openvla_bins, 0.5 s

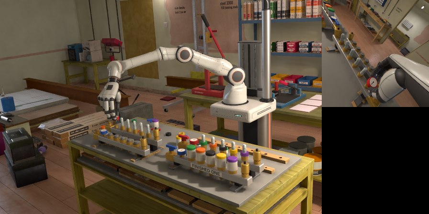R -266 51 2059, 9 96 27, -33 28 -90, 32, tips 21 38 176, 34 93 178, 9 91 178, -14 61 79, -31 60 72. Base. Camera 742, -8 -96 -27

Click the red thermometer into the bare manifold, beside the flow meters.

127 141 131 128 131 128 32 128 128 128 128 128 128 128 128 128 128 128 128 128 128 128 128 128 128
